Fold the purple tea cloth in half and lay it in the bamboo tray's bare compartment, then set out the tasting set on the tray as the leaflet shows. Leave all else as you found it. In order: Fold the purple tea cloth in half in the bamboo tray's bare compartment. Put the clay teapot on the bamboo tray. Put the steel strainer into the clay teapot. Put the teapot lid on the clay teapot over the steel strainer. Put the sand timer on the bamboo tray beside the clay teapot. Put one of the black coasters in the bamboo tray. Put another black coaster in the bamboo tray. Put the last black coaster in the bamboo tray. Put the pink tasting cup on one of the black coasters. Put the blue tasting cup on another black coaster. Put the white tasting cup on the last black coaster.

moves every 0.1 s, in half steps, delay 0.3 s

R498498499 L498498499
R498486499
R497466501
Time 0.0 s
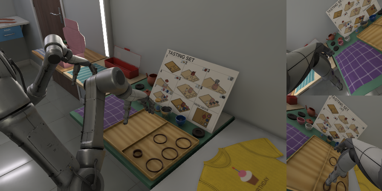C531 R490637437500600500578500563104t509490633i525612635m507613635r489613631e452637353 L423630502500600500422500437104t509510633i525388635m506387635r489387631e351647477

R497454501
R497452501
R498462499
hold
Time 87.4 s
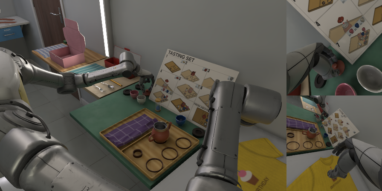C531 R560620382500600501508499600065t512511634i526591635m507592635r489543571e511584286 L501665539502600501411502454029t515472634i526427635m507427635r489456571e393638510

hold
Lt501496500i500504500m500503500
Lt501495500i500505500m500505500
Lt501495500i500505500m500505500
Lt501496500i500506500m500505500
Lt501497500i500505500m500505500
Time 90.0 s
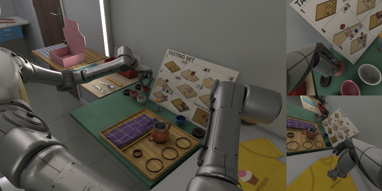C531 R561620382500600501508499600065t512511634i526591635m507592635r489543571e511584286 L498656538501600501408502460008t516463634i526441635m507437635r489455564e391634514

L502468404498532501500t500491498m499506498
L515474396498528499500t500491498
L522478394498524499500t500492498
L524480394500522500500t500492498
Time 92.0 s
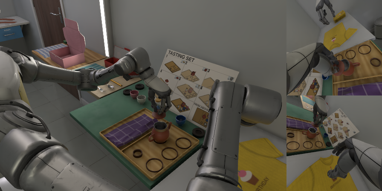C531 R561620382500600501508499600065t512511634i526591635m507592635r489543571e511584286 L513636444501600500415501553007t516463635i526441636m506438636r489454560e427627497

Lt499492498
L498498499501500498500t499492498
L498498499t499491497
Lt499491497
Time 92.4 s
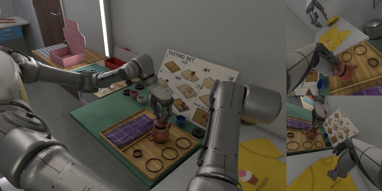C531 R560620382500600501508499600065t512511634i526591635m507592635r489543571e511584286 L515641438501600499423501564007t516463634i526441636m506438636r489454560e427629496

L496502501t499491497
L494510500t499492497
L494518500t499492498
L496520501t499492498
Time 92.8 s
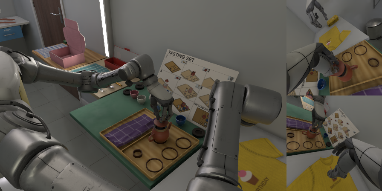C531 R561620382500600502508499600065t512511634i526591635m507592635r489543571e511584286 L515641438501600499423502564007t516463634i526441636m506438636r489454560e427629495

L498514501t499491498
Lt499491497
L498500501t499491497
Lt499491497
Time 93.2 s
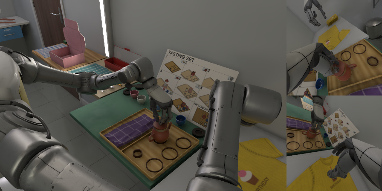C531 R560620382500600501508499600065t512511634i526591635m507592635r489543571e511584286 L514645438501600499423502564007t516463634i526441636m506438636r489454560e426631495

Lt498491497
Lt499496499i500501500m500502499
L498498501t500499500i500499500m500500501
Lt500501500m500499500e502504494
Li500499500m500499500
Lt500501500i500499500m500499500
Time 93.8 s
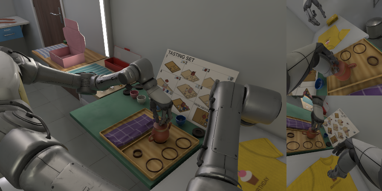C531 R560620382500600501508499600065t512511634i526591635m507592635r489543571e511584286 L514646438501600499423502564007t516463634i526442636m506438635r489454560e426631495

Lt500501500i500498500m500498500
Lt499505500i500494500m500494500r500500501
Lt499507500i500489500m500490500r500502505
L498490501t499509500i500487500m500490500r500503507
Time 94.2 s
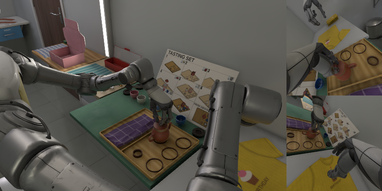C531 R561620382500600501508499600065t512511634i526591635m507592635r489543571e511584286 L514646438501600499423502564010t516465634i526440636m506437636r489454560e426632495

L498474501t498510500i500487500m500490500r500502507
L498464512500508500500i500491500m500493500r500501506
L498464533500518500500
L496476560500524500500t500501500
